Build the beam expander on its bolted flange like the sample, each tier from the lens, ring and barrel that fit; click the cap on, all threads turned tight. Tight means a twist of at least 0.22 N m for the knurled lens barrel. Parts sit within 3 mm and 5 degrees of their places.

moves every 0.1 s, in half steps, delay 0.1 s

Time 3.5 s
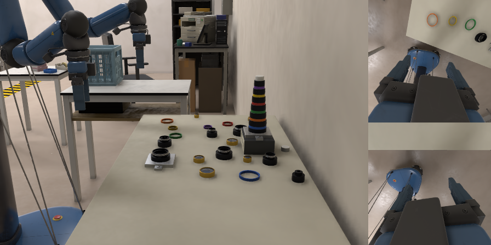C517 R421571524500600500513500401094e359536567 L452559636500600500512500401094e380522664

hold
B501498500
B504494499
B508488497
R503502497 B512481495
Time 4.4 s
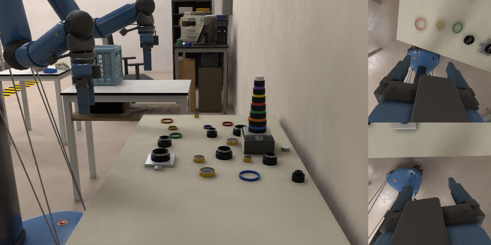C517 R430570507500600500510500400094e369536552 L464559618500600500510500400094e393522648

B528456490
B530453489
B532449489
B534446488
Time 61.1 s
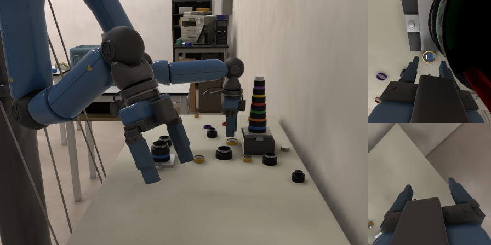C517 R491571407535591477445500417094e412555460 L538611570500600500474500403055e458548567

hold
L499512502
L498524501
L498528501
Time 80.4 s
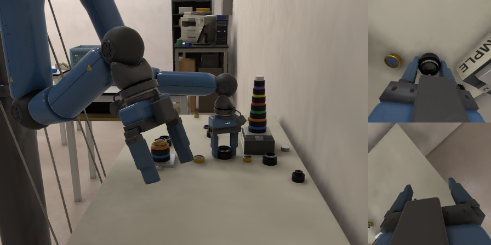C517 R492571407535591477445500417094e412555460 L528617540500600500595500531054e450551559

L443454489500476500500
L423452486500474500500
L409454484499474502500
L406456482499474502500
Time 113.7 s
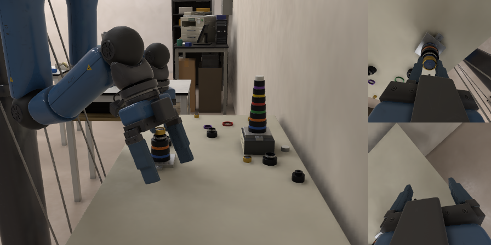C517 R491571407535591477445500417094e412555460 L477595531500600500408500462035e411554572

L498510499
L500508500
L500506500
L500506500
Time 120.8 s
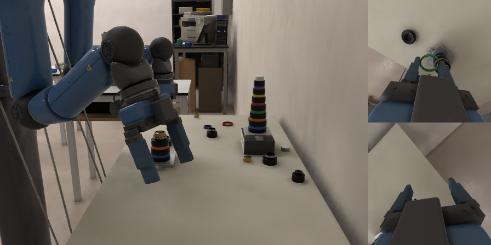C517 R491571407535591477445500417094e412555460 L479590542500600501547501412048e409554572

L493508447498484501500
L495516470
L500512485498498499500
L499506496
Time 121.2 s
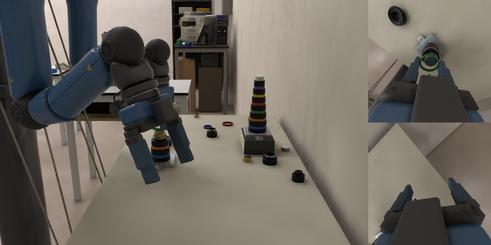C517 R491571407535591477445500417094e412555460 L477592532500600500556500417048e412555572

hold
L501500498
hold
hold
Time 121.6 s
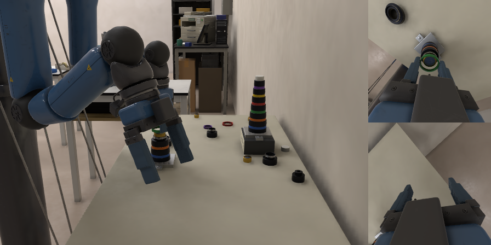C517 R491571407535591477445500417094e412555460 L477593531500600500556500417048e412555572

hold
L500518500
L500532500
L498528499
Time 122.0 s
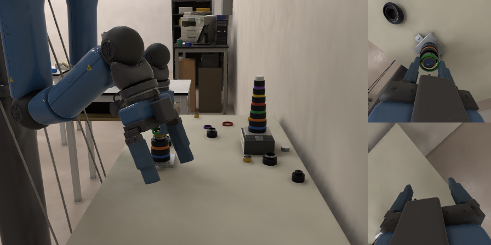C517 R491571407535591477445500417094e412555460 L478596531500600500556500417048e411554572

L500518500
L500516500
L500508500
L500504500
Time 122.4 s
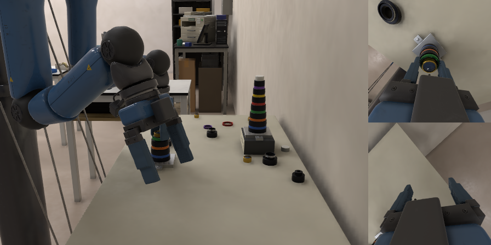C517 R491571407535591477445500417094e412555460 L477600531500600500556500417048e410554573

hold
hold
L500500500500500500510
L500500500500500500509
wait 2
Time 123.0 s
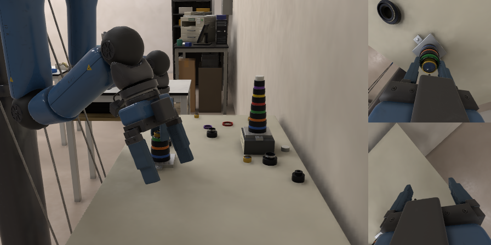C517 R491571407535591477445500417094e412555460 L477600531500600500556500417049e410554573

hold
hold
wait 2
L500482500500490500507
L499466504500480500500
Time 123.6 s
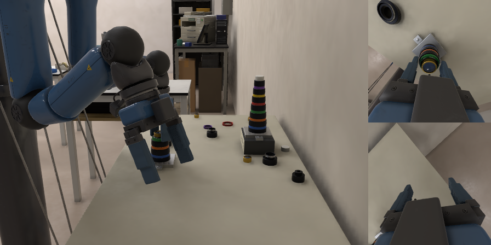C517 R491571407535591477445500417094e412555460 L477598531500600500559500419057e410554573

L500462525500470500500
L502466548500460500500
L500484564502456501500
L500506572502456501500
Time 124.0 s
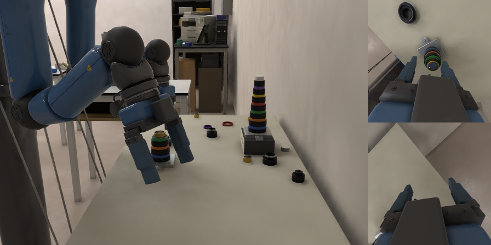C517 R491571407535591477445500417094e412555460 L478592541500600500579500439064e407554572

L502522573500458500500
L503530569500458500500
R500500500 L501536566502456501500
L500540564502458501500
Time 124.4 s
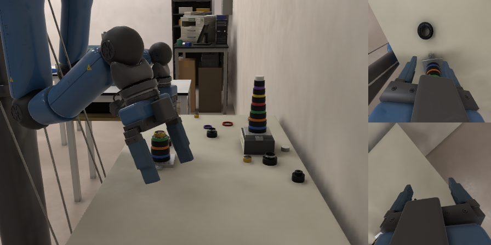C517 R491571407535591477445500417094e412555460 L478598556500600499595500468064e401553569

L500544562502464499500
L501546558502470499500
L501540542500480500500
L500530523
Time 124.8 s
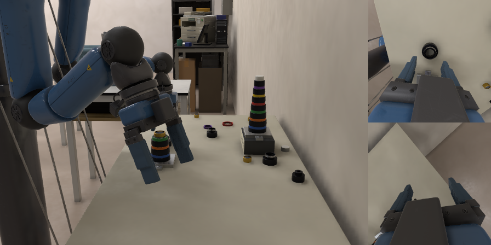C517 R491571407535591477445500417094e412555460 L479607568500600499600500491064e399552565

L501518511502498499500
hold
hold
L500500500
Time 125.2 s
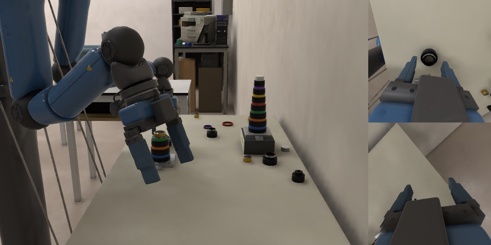C517 R491571407535591477445500417094e412555460 L479610569500600500600500492064e399552564

hold
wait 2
L498516499
L498530499
L498534499
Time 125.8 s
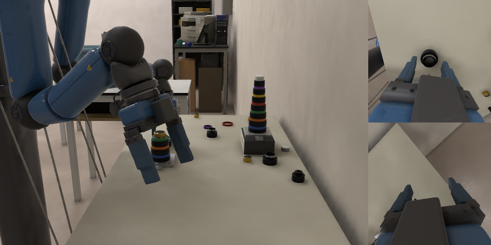C517 R491571407535591477445500417094e412555460 L478613569500600500600500492064e399552564

L500534500
L500526500
L500516500
hold
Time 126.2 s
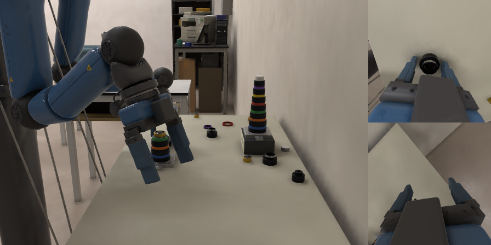C517 R491571407535591477445500417094e412555460 L479619569500600500600500492064e399552564

L500502500
L500500500500500500477
hold
hold
hold
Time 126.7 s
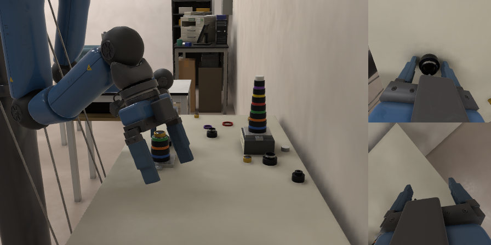C517 R491571407535591477445500417094e412555460 L479619569500600500600500492060e399552564

hold
hold
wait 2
L500484500
L500468500
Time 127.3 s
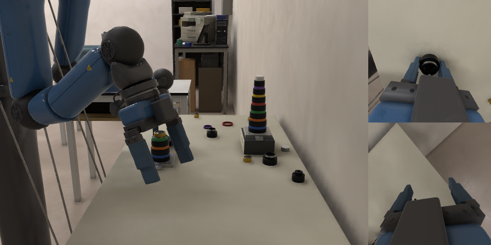C517 R491571407535591477445500417094e412555460 L479619569500600500600500492049e399552564

L500462500
L498466499
L500480500
hold
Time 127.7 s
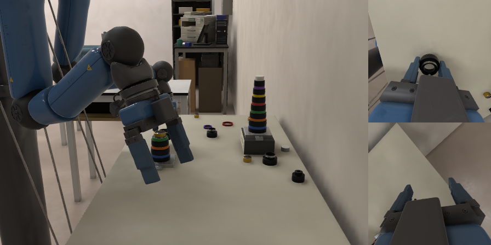C517 R491571407535591477445500417094e412555460 L478611569500600500600500492049e398552564

hold
hold
B501500495
B503499482
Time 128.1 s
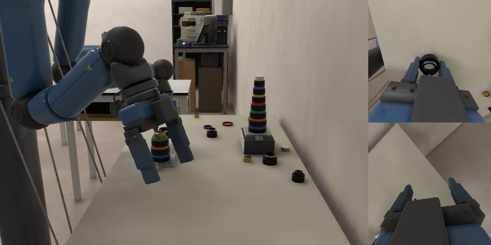C517 R491571406535591476444500417094e412555460 L479611569500600500600500491049e399552564

B505499465
B507499451
B509498443
B509498443
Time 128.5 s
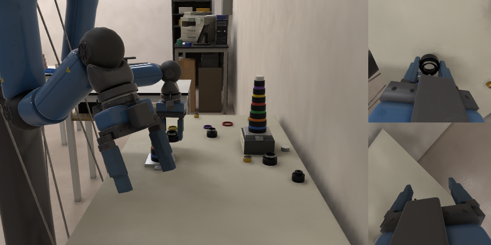C517 R478571394531591472433500426094e407555457 L489611556500600500597500478049e409552563

B507498450
B505499464
B503500481
hold
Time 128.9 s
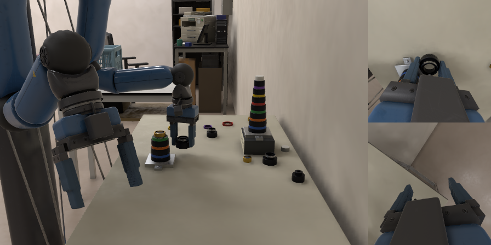C517 R467571384528591469425500433094e403555456 L496611545500600500594500467049e417552561

hold
hold
hold
hold
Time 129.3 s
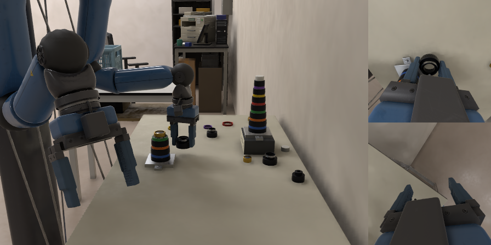C517 R466571385528591468425500434094e403555456 L496611545500600500594500467049e417552561

L499482498500486500500
L497462497500468500500
L491450494500452500500
L484442490500440500500
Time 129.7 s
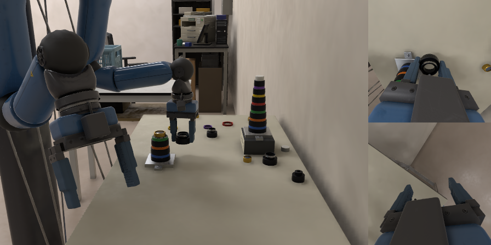C517 R467571385528591469425500434094e403555456 L495604544500600500599500489049e417552561

L477440484500434500500
L473444478500432500500
L465454474499432502500
L459466469498434501500
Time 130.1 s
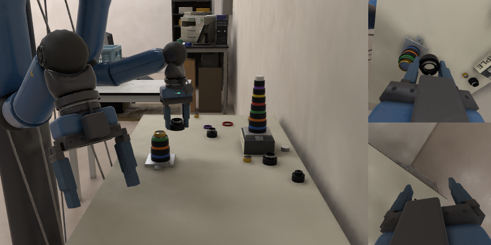C517 R467571385528591469425500434094e403555456 L489592540500600501592499539049e415551565

L454482463498442499500
L452498463500452500500
L464510472500470500500
L478516482499486502500
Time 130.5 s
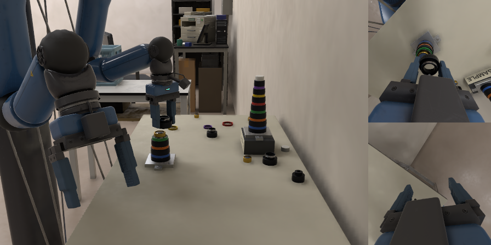C517 R466571385528591469425500434094e403555456 L479591533501600501573499569049e412549573

L490512491
L497506497
hold
hold
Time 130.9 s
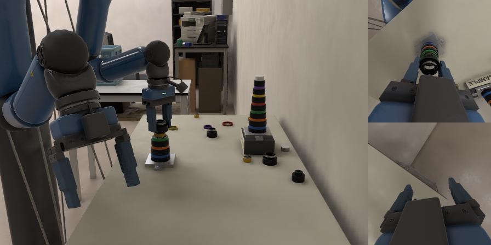C517 R467571385528591469425500434094e403555456 L477593531500600500571500570049e412549574

hold
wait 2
L500508500
L498516501
L498516501
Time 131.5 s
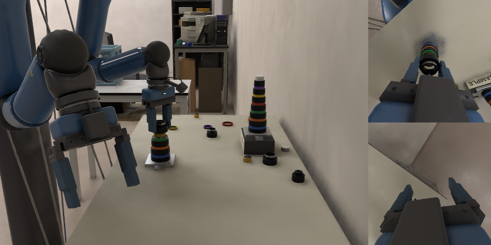C517 R467571385528591469425500434094e403555456 L477594531500600500571500570049e412549575

L500510500499500498500
L500508500
L500506500
hold
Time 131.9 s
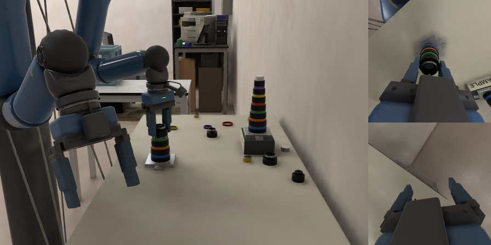C517 R467571385528591469425500434094e403555456 L477596531501600500571500570049e411548575

L500502500
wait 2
L500502500502546501500
L500502500502592501500
L500502500500608500500
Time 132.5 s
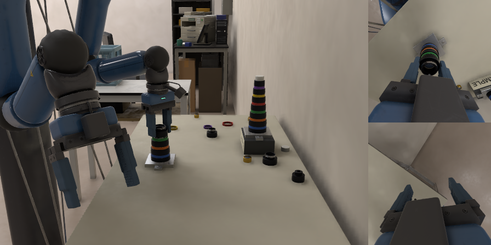C517 R467571385528591469425500434094e403555456 L477596532500600500586500551049e411549575

L500502500500610500500
L500502500500610500500
L498502499500610500500
L498502499502610501500
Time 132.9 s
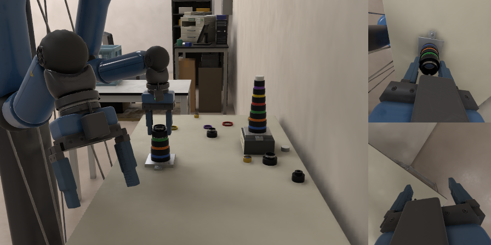C517 R467571385528591469425500434094e403555456 L477596532500600500596499471049e411549575

L498502499502610501500
L498502499500610500500
L498502499499610502500
L498502499502610501500
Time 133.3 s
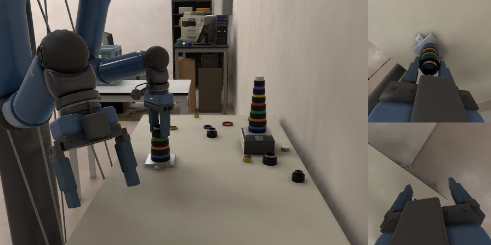C517 R467571385528591469425500434094e403555456 L477596531501600500542500409049e411549575

L498502499502610501500
L498502501501610502500
L498502501501610502500
L498502501502610501500
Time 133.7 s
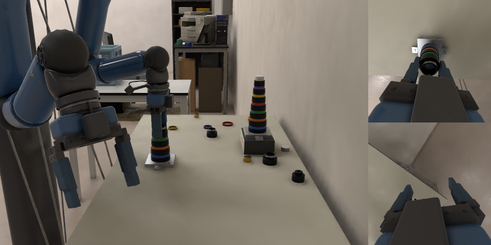C517 R467571385528591469425500434094e403555456 L477597531501600500461500408049e411549575

L498502501502610501500
L498502501502610501500
L498502501502610501500
L499502502502610501500
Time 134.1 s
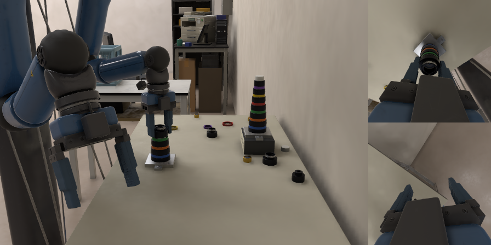C517 R467571385528591469425500434094e403555456 L477597531500600500405500468049e411549575

L499502502500610500500
L499502502500610500500
L499502502500610500500
L499500502500608500500
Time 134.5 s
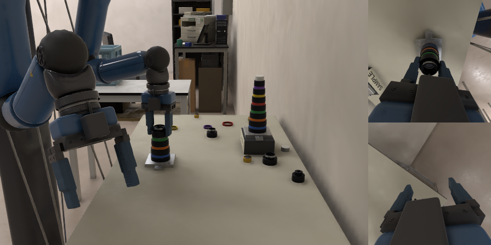C517 R466571385528591469425500434094e403555456 L477597531500600500413500549049e411549575

L499500502501610498500
L499500502501610498500
L499500502500608500500
L500500500500608500500
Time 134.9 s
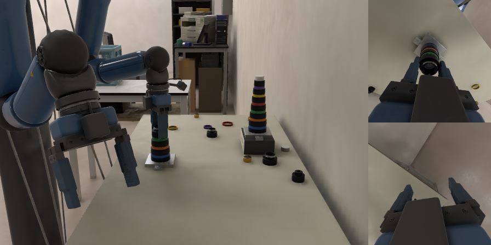C517 R467571385528591469425500434094e403555456 L477597531500600500478500598049e411549575

L500500500500602500500
L500500500500562500500
L500500500500520500500
L500500500500504500500
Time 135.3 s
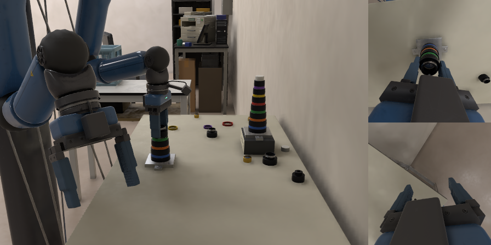C517 R467571385528591469425500434094e403555456 L477597531500600500536500593049e411549575

hold
L500500500500500500510
L500500500500500500508
hold
hold
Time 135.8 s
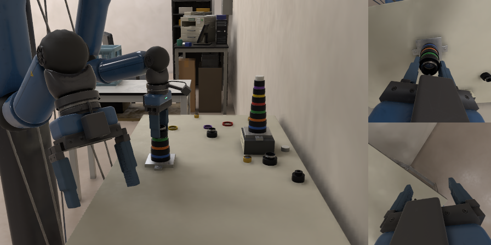C517 R467571385528591469425500434094e403555456 L477597531500600500537500593055e411549575

L500500500500492500500
L500500500500454500500
L500500500500412500500
L500500500500394500500
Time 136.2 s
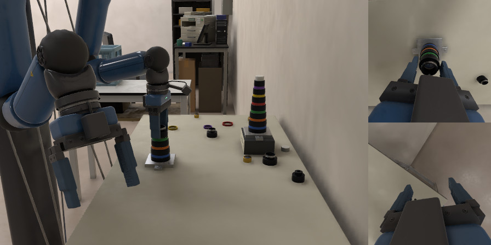C517 R467571385528591469425500434094e403555456 L477597531500600500512500599057e411549575

L500500500500392500500
L500500500500392500500
L500500500500392500500
L500500500500392500500
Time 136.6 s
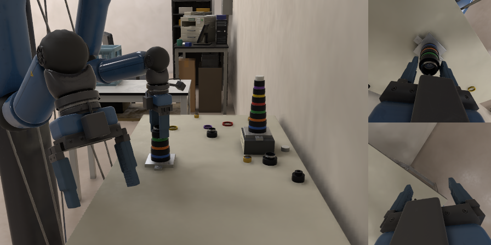C517 R467571385528591469425500434094e403555456 L477597531500600500435500576057e411549575

L499498502500392500500
L499498502500392500500
L500500500500390500500
L498500499500390500500
